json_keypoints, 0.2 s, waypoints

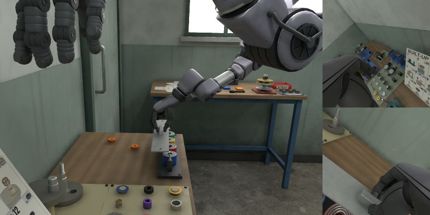R 251 -400 109, 4 -2 -100, 88 -48 4, 10, tips 15 35 124, 22 60 125, 5 60 125, -12 43 55, -28 40 51. L 679 185 465, 0 0 -100, -65 -76 0, 96, tips 15 12 123, 26 -105 124, 5 -106 125, -16 -106 122, -40 -102 103. Base. Camera 731 492 484, -45 -85 -27, -88 47 2
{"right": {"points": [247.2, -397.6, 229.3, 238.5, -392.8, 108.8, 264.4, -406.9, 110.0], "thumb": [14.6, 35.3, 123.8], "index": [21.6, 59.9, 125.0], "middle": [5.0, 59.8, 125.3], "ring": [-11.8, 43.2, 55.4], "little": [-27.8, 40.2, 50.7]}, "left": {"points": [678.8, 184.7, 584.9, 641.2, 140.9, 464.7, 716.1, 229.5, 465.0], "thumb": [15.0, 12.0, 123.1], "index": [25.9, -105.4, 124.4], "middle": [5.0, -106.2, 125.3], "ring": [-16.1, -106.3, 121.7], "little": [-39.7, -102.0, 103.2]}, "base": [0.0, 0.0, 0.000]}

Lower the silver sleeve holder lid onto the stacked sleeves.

{"right": {"points": [226.4, -384.7, 229.4, 221.7, -381.7, 109.1, 239.2, -391.3, 109.8], "thumb": [20.0, 72.2, 104.1], "index": [19.6, 39.9, 116.1], "middle": [5.0, 39.9, 115.0], "ring": [-11.7, 43.3, 55.3], "little": [-27.6, 40.3, 50.7]}, "left": {"points": [679.0, 184.0, 584.8, 641.5, 140.3, 464.7, 716.6, 228.7, 465.0]}}
